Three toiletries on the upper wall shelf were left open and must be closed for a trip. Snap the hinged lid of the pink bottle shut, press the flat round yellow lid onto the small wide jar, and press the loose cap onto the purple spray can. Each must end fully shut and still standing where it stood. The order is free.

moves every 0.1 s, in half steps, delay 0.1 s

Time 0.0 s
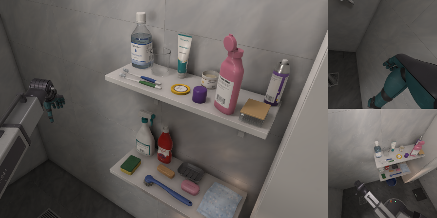C533 R366669486500600500479500598093t515490622i521603619m504605623r487605619l472601598e376624435

hold
Rm500499500
Ri498500500m500485501r500493502l500498501
Ri496500500m500461494r500464501l501481507
Ri495500500m501442477r501441485l504457503
Rm502447465r503438464l509439482
Rm502468470r505460461l509450468
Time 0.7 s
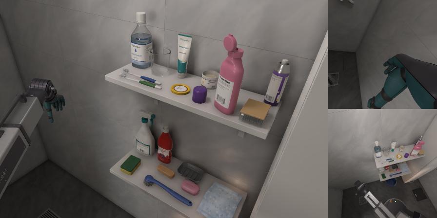C533 R366669486500600500479500598075t515490622i517603619m505557612r487560616l473573605e376624435

Ri499500500m501488483r503483471
Rm501497493l503492483
hold
R501496503r500499497
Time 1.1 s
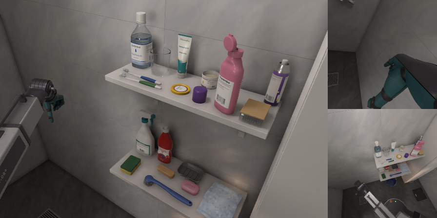C533 R366669486500600500479500598065t515490622i516603619m506537588r491532580l481533573e376624435

R502486501l501500498e500484500
R500478500
R499482502l501500499e500482500
hold
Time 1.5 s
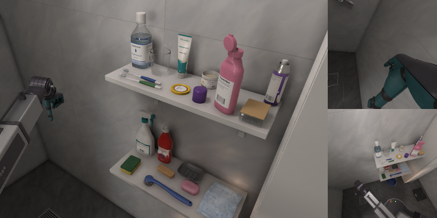C533 R366666486500600500479500598065t515490622i516603619m506537587r491531578l481533571e376620435

hold
R502500501
hold
hold
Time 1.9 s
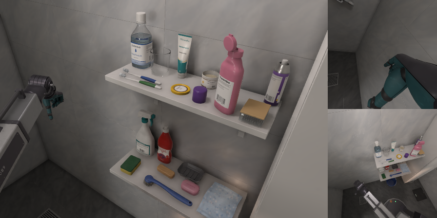C533 R366665486500600500479500598065t515490622i516603619m506537587r491531578l481533571e376620435

R517484493499502497500
R538464483
R553448475500504496500
R564436472500506491500
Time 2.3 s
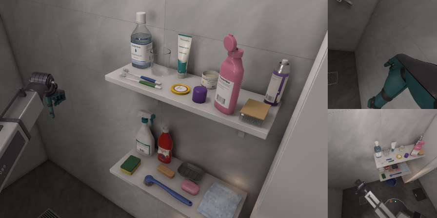C533 R373658482502600500481500598065t515490622i516603619m506537587r491531578l481533571e381614432

R571432471501508489500
R573432472501510489500
R573430472499510488500
R573430472500510487500t500502500i500499500
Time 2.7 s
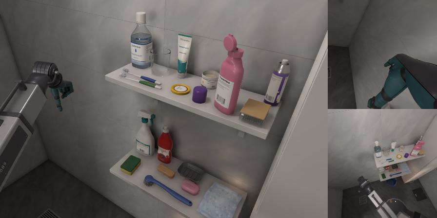C533 R389643475510600501487501599065t515490622i516603619m506537587r491531578l481533571e389601425

R571430471502510487500
R571430471503510486500t500513502i500489503m500499498r500500498l501500499
R571430471501510485500t500501500i499500500m499500500r500500499l501500500
R572430469501510485500t500501500i500499501
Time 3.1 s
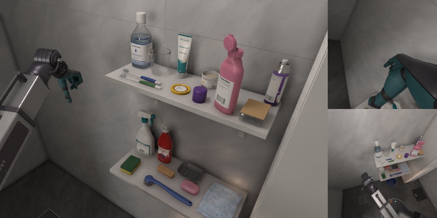C533 R405627468520598502495499600054t515498623i516597620m506536586r491531578l482532570e396589418

R573430468502510487500t500513500i500490502m500499499r500499498l501500499
R569430466502510487500t500499500i500501500m500500501r500500501l500500501
R568432463502510487500t500504500i500496501m501500500r500500499
R570434464502510487500t500492499i500507499m500501501r500500501
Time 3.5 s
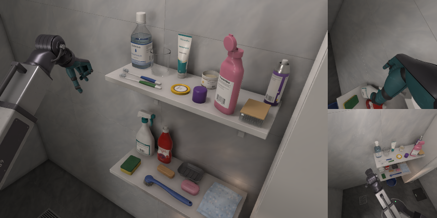C533 R421611460528596502502497600052t515499623i515596621m506536586r491531578l481532570e404577411

R571436462500510487500
R572438460500510487500
R575442462500510487500
R579444464500512487500
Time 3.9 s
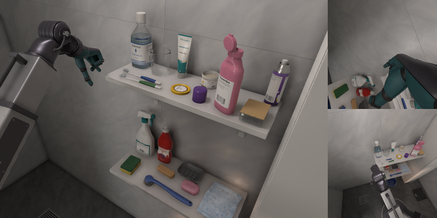C533 R437598451537593500509496599058t515495622i516600620m506537587r491531579l481532571e412566404

R583448466500512487500
R586454468497512487500
R589462471497512487500
R593468476496512487500
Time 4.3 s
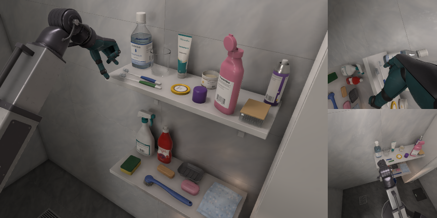C533 R454588444544590497517495598058t515495622i516600620m506537587r491531579l481532571e420560401

R598474480496512487500
R599480486495512488500
R600488488493512487500
R601492491493514487500
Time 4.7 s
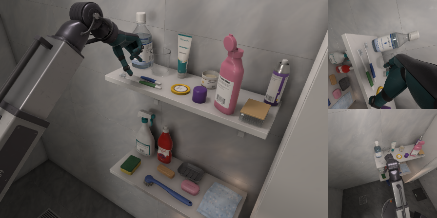C533 R479582438552585488526498597058t515495622i516600620m506537587r491531579l481532571e438554401

R602496494494514486500
R601502496492514485500
R598508498491514487500
R588510500493512487500
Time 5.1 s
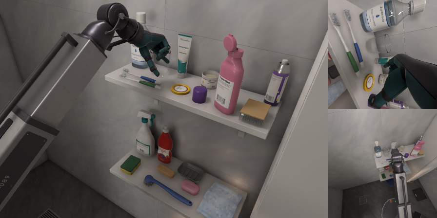C533 R502582435557579478536500593058t515495622i516600620m506537587r491531579l481532571e453555404

R566516502495510488500
R541518503497508489500
R519514503
hold
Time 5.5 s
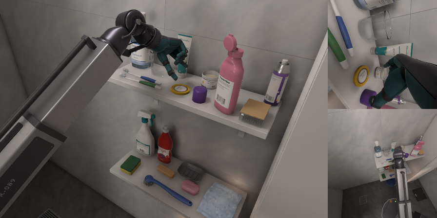C533 R513585435560575472542500591058t515495622i516600620m506537587r491531579l481532571e460559407

hold
hold
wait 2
R496500507
hold
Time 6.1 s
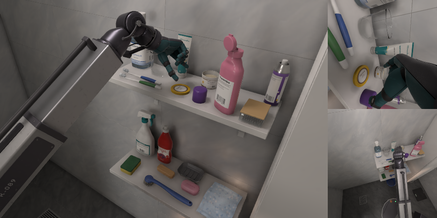C533 R513585435561574472542500591058t515495622i516600620m506537587r491531579l481532571e459559407

hold
hold
R498518504496498498500
R499540502493494496500
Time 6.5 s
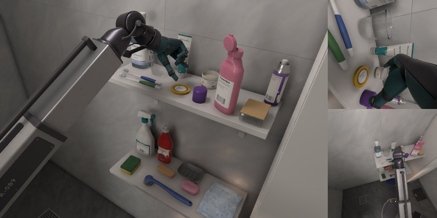C533 R513586435561574472541501591058t515495622i516600620m506537587r491531579l481532571e459561407

R499552502490490497500
R499552502490490497500
R499544502
R498532504498498499500
